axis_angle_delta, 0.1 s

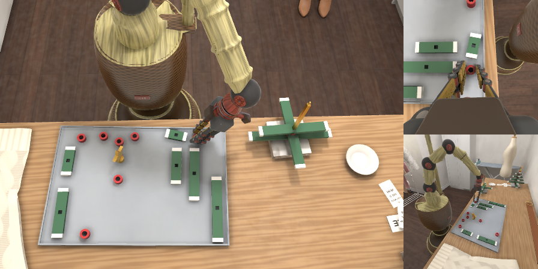R 460 218 38, 1 -44 -90, -100 -1 -1, 27. Base. Camera 954 174 1080, -43 5 -90, 3 100 4

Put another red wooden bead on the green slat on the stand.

position: 0.0 0.1 1.1; rotation: 0.58 -0.75 -0.33 0.1; gripper: 0.1
base: 0.0 0.0 0.0
